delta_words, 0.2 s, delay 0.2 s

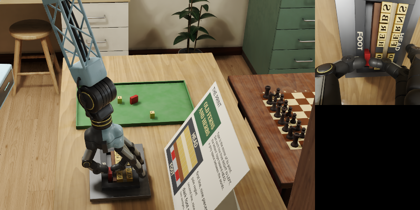R -114 986 1138, 11 99 1, 99 -11 13, 5, tips 0 -15 158, 30 96 176, 0 13 160, -30 95 176. Camera 1030, 2 55 84, 100 -3 0

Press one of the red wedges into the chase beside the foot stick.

R up 2 tipaway 0 open 1t500499501i500500500m500500501r500500499
